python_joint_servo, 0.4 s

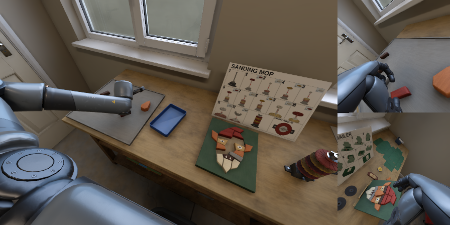R joints 130 88 -122 52 -96 108 -113, 488 -585 1218, -12 21 -97, -13 -97 -19, 96, tips 17 -13 122, 29 106 123, 6 107 125, -18 107 121. L joints 47 92 -78 119 43 -74 122, 505 447 844, 0 0 -100, -41 -91 0, 22, tips 17 -20 108, 26 -72 109, 6 -44 75, -13 -40 66. Torso joints 626. Base. Head 22 48. Camera 122 30 1379, 62 25 -74, 37 -93 0
right.servo_j([2.263, 1.537, -2.134, 0.900, -1.669, 1.890, -1.970])
right.gripper.move(0.096)
right.move_thumb(0.017, -0.013, 0.122)
right.move_index(0.029, 0.106, 0.123)
right.move_middle(0.006, 0.107, 0.125)
right.move_ring(-0.018, 0.107, 0.121)
left.servo_j([0.821, 1.603, -1.355, 2.070, 0.744, -1.297, 2.136])
left.gripper.move(0.022)
left.move_thumb(0.017, -0.020, 0.108)
left.move_index(0.026, -0.072, 0.109)
left.move_middle(0.006, -0.044, 0.075)
left.move_ring(-0.013, -0.040, 0.066)
torso.move(0.626)
base.move(0.000, 0.000, 0.000)
head.move(0.384, 0.839)

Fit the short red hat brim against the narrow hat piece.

right.servo_j([2.267, 1.535, -2.134, 0.896, -1.671, 1.893, -1.974])
left.servo_j([0.779, 1.617, -1.389, 2.037, 0.672, -1.192, 2.124])
left.move_middle(0.006, -0.044, 0.074)
left.move_ring(-0.013, -0.041, 0.066)
torso.move(0.624)
head.move(0.382, 0.839)
